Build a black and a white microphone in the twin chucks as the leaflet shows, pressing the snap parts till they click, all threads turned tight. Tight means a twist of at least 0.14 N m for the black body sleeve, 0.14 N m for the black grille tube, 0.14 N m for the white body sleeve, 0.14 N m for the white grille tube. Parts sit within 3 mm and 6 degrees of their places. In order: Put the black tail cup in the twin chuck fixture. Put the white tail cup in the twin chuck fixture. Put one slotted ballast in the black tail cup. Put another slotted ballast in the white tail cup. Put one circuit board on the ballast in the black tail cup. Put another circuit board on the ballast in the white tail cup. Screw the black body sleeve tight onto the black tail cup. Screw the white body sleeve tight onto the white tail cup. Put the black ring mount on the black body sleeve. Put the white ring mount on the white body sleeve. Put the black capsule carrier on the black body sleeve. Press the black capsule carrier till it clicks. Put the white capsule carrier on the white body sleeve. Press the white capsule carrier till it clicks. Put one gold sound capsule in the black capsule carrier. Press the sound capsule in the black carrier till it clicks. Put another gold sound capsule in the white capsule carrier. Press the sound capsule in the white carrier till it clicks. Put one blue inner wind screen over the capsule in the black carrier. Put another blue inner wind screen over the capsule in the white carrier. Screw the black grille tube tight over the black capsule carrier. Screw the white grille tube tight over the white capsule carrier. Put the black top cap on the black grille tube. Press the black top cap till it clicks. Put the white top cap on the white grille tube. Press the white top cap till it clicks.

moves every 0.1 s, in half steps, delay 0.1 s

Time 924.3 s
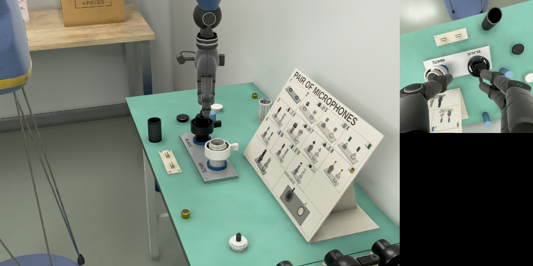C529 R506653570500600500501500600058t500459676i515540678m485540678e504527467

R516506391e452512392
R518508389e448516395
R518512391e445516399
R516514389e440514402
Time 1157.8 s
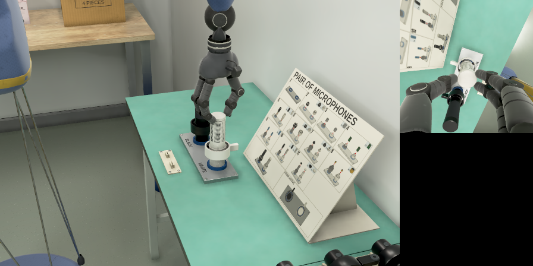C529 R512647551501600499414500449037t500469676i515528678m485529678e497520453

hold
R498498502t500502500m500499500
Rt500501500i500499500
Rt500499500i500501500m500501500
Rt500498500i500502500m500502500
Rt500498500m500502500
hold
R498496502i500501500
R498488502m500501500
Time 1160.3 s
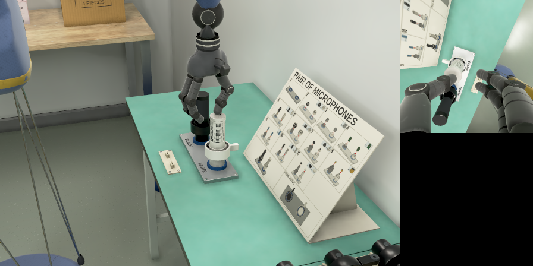C529 R505644547501600500414501449042t500467676i515532678m485532678e493519447

R498512500
R496514499
R496514499
Rt500498502
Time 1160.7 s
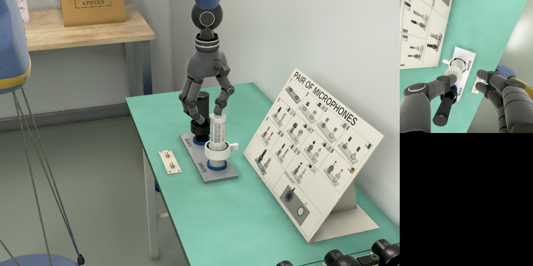C529 R505645547502600501414502449041t500468675i515532678m485532678e492520446

Rt500497502
R496508499
R496502499
R496494499t500496502
R498490502
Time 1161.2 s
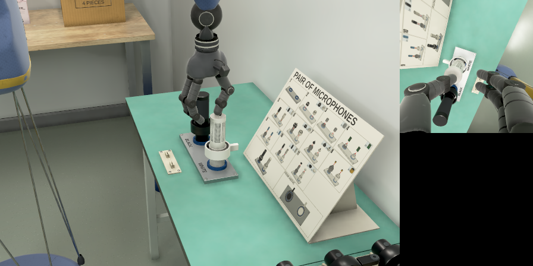C529 R505644547502600501414502449042t500467676i515532678m485532678e492520446

R498490502
Rt500501500
Rt500502499
hold
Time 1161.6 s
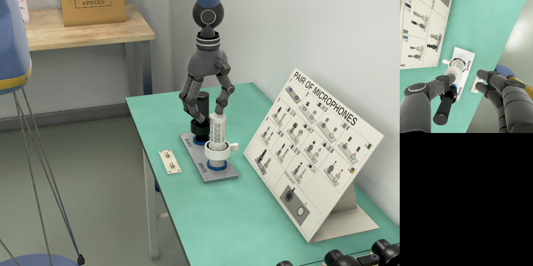C529 R505643546501600500414501449045t500465678i515532678m485532678e492519446

R501496504t500498499i500504500m500504500
R527492519
R549488533e518490536
R536490527
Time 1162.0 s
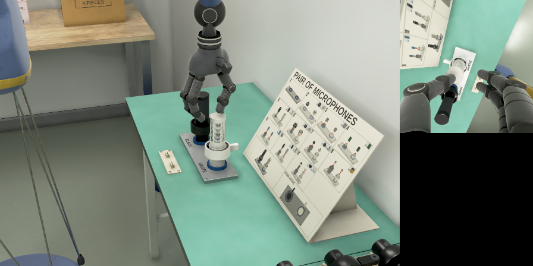C529 R509642549500600500414500449049t500464677i515535678m485535678e495518451

R510494510
R498496500500502500500
hold
hold
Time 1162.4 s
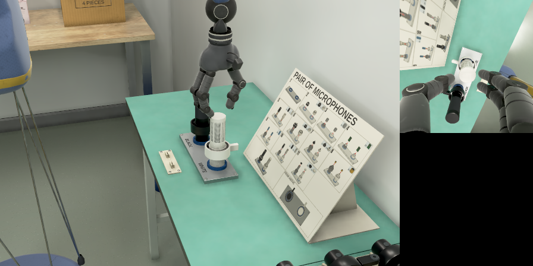C529 R513642551500600500414500449050t500463677i515535678m485536678e495517452

R498518502
R498538502
R498546502
R496544501
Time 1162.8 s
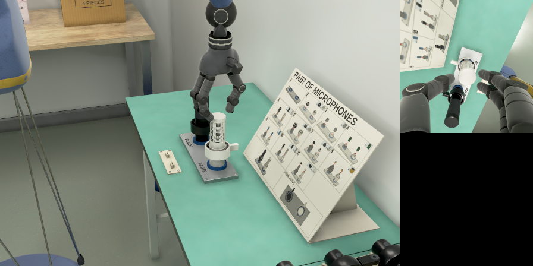C529 R513647551500600500414499449050t500463677i515536678m485536678e497521453

R496542501e506522503
R496542499e505522505
R498542502e506526503
R496544501e506528501
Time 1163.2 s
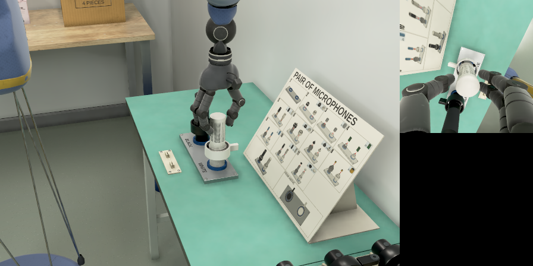C529 R513658551500600500414499449050t500463677i515536678m485536678e499526455

R496544501e506528503
R498540502e505528505
R498524500e502516500
Re499506496
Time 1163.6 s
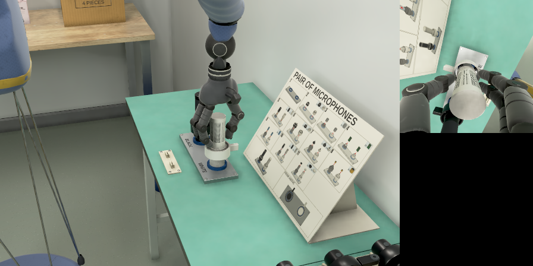C529 R513667551499600500414499449050t500463677i515536678m485536678e500530457

hold
hold
hold
R500498502t500504500i500495500m500495500
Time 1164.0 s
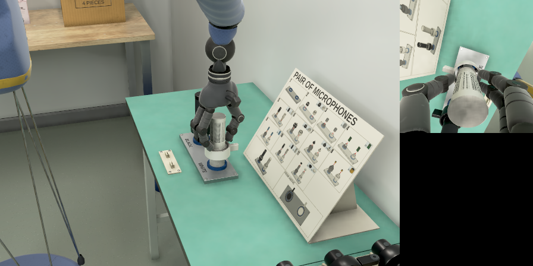C529 R513667551500600500414500449050t500463677i515536678m485536678e500530457

Rt500505500i500494500
Rt500505500m500495500
R498496502t500505500i500494500m500495500
Rt500505500i500494500m500495500
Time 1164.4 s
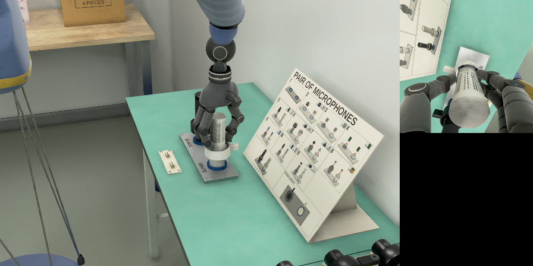C529 R513668551500600500414500449040t500468677i515530678m485531678e500530457

Rt500505500i500499500m500495500
Rt500501500i500498499m500499500
Rt500503499i500496499m500497499
Rt500505498i500493498m500495498
Rt500504498i500494498
R498496502m500496499
R498494502
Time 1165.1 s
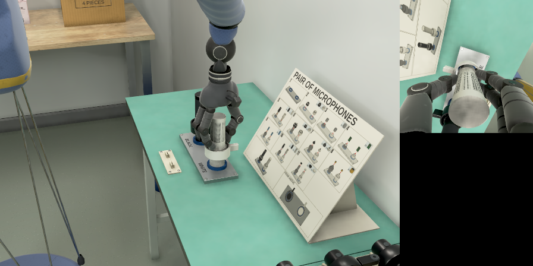C529 R513668551500600500414500449035t500471676i515528678m485528678e500530457

R498492502t500505499m500496499
R498490502i500494499m500495499
Rt500506499
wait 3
Rt500503499i500497499m500497499
R498496502t500499500i500499500m500499500
Rt500498500i500502500m500502500
Rt500497500i500503500m500503500
